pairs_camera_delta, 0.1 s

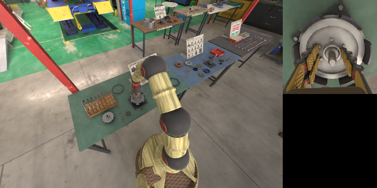R -47 37 1029, 0 60 80, 100 -2 2, 50. Base. Camera 927, 0 -59 -81

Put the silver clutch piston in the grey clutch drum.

position x=+0 y=+9 z=+12 rotation rx=+0.1 ry=+0.0 rz=-0.1 grip=-10
